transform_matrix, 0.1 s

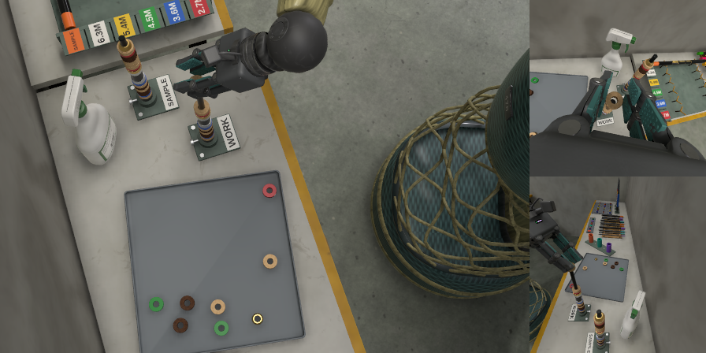R 769 39 348, 71 0 -71, 0 -100 -1, 29. Camera 642 452 1371, -1 -24 -97, -100 -8 2
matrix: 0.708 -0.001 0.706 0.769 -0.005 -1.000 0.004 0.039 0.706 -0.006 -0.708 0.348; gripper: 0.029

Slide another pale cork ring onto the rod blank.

matrix: 0.708 -0.001 0.706 0.769 -0.005 -1.000 0.004 0.039 0.706 -0.006 -0.708 0.345; gripper: 0.000
